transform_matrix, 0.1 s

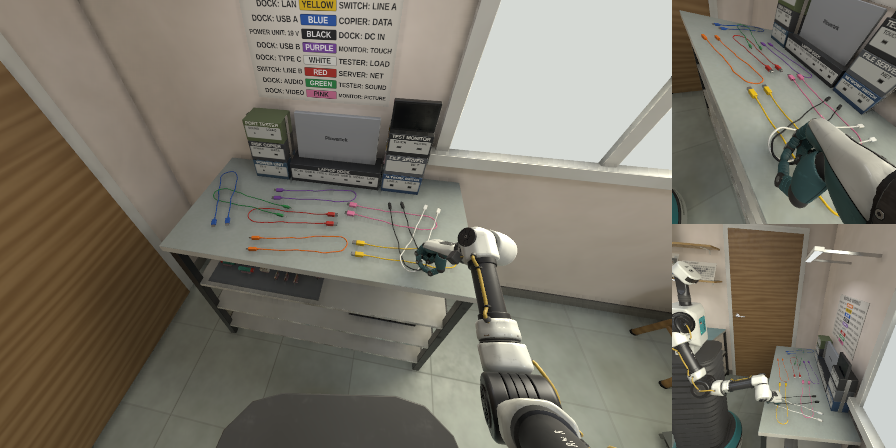R 521 -247 833, -13 26 -96, 89 46 0, 0, tips 18 39 106, 19 51 108, 7 44 66, -9 40 59, -21 40 54. Base. Head 1 46. Camera 78 -2 1499, 68 2 -73, 2 -100 0
matrix: -0.443 0.886 -0.134 0.521 0.847 0.463 0.260 -0.247 0.293 0.001 -0.956 0.833; gripper: 0.000; thumb: 0.018 0.039 0.106; index: 0.019 0.051 0.108; middle: 0.007 0.044 0.066; ring: -0.009 0.040 0.059; little: -0.021 0.040 0.054
base: 0.000 0.000 0.000
head: 0.022 0.805

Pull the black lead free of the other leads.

matrix: -0.443 0.886 -0.135 0.519 0.846 0.463 0.265 -0.245 0.298 0.003 -0.955 0.834; thumb: 0.021 0.060 0.092; index: 0.024 0.032 0.092; middle: 0.007 0.044 0.064; ring: -0.009 0.041 0.058; little: -0.021 0.041 0.052
head: 0.022 0.803
